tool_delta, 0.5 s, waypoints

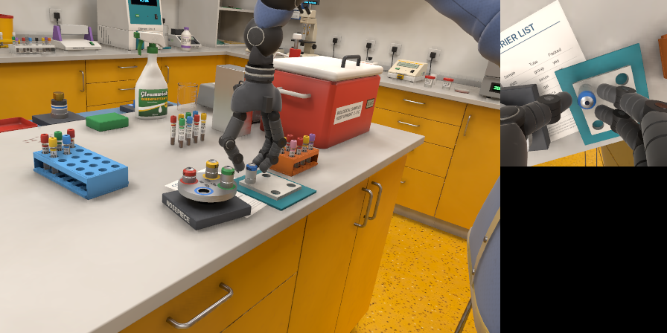R 34 319 856, 1 100 0, 87 -1 49, 30, tips 0 -26 175, 15 26 177, -15 26 177. Base. Camera 380, 4 36 93, 99 -10 0

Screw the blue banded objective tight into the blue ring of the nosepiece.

R500500503500500500501t500501501i500499501m500498501 B500500500
